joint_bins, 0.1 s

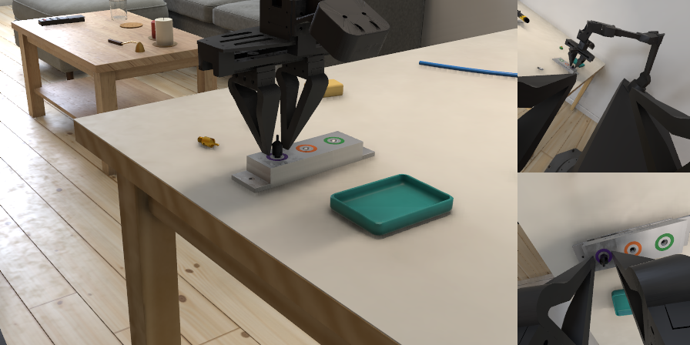R joints 38 37 73 0 70 122, 461 -155 37, 0 0 -100, 99 10 0, 22. L joints 48 -23 152 142 38 46, 241 154 225, 33 -93 -12, -89 -35 29, 66. Camera 132 -674 275, 47 79 -40, 86 -51 0

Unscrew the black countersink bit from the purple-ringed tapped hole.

128 128 128 128 128 170 84 128 128 128 128 128 128 255
